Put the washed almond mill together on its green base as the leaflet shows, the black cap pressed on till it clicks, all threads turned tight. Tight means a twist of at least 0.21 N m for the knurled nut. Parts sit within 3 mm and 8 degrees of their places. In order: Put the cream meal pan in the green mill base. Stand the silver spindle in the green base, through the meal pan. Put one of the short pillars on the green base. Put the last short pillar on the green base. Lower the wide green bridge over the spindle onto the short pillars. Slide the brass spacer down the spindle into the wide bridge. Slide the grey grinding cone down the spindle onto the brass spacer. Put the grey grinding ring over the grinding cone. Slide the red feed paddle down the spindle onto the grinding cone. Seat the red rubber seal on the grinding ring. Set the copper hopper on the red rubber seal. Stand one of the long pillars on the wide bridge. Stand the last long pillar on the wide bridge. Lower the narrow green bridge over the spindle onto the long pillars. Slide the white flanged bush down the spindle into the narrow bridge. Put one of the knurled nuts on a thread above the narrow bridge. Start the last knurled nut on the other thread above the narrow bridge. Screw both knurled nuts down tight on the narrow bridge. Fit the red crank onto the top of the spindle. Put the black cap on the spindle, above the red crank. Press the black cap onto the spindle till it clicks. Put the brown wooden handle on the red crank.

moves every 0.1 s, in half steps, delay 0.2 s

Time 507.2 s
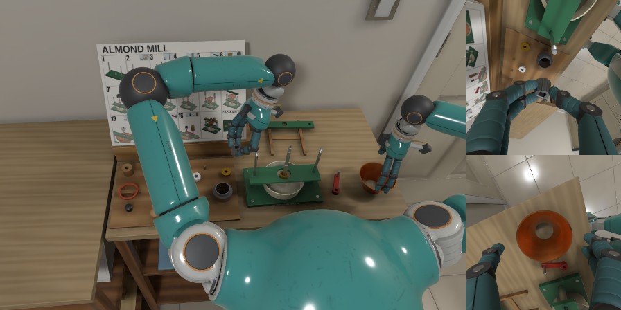C550 R615700403500600500474500403126t500427646i512571646m488571646e676637360 L510671398465592483543499410016t500516645i512484646m488484646e459612382

L600466513500500497500e597490510
L599474514e595496507
L583490510e582502505
L565510508e562510505
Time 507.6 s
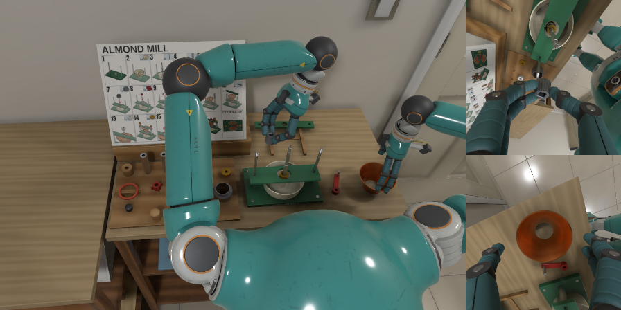C550 R615700403500600500474500403126t500427646i512571646m488571646e676638360 L532662401466592483543499410016t500516645i512484646m488484646e479609385

L535524505
L511528503501500499500
L501518501
hold
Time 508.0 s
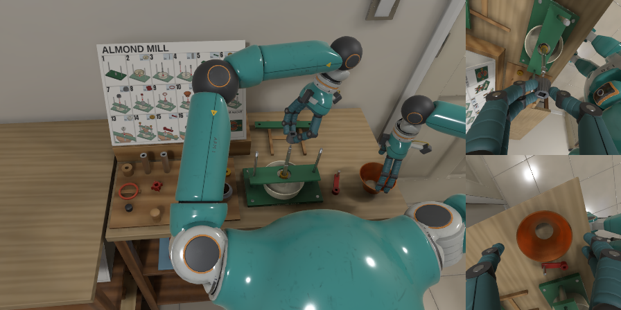C550 R615701403500600500474500403126t500427646i512571646m488571646e676637360 L544665402466592483543499410016t500516645i512484646m488484646e493610386

hold
L500502500501504501500
L500506497503508503500
L500508497503508503500
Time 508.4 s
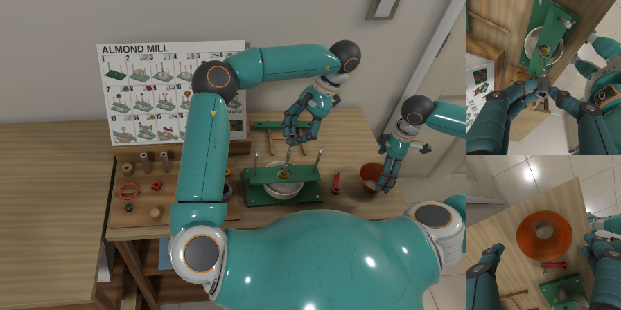C550 R615700403500600500474500403126t500427646i512571646m488571646e676637360 L544666402466593483543499410016t500516645i512484646m488484646e493611387

L501512499503508503500
L501520499
L501528499
L500536500
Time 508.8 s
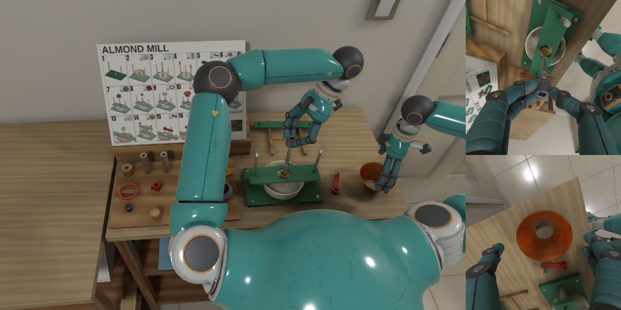C550 R615700403500600500474500403126t500427646i512571646m488571646e676637360 L544669402463592487537502407016t500516645i512484646m488484646e494612387

L501542501
L501554501
L499562501t500486494m500513495e500524511
L499560501e501522510
